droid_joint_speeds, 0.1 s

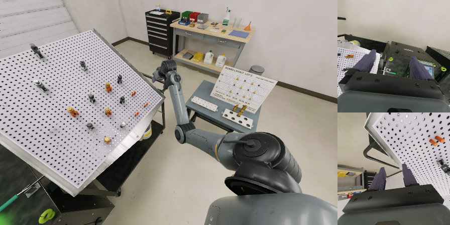R joints 38 13 37 89 -12 -89 1, 612 -601 1122, 61 -23 -76, 48 87 12, 45. L joints -11 145 40 115 -75 55 149, 383 261 1338, 0 0 -100, 0 100 0, 94. Torso joints 484. Base. Head -60 52. Camera 198 -65 1611, 31 -53 -79, -86 -51 0

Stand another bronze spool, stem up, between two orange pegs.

[-0.26, 0.11, 0.38, 0.17, 0.06, -0.12, -0.02, 0.52, 0.00, 0.00, 0.00, 0.00, 0.00, 0.00, -0.01, 0.00, 0.000, 0.000, 0.000, 0.00, 0.00, 0.00]
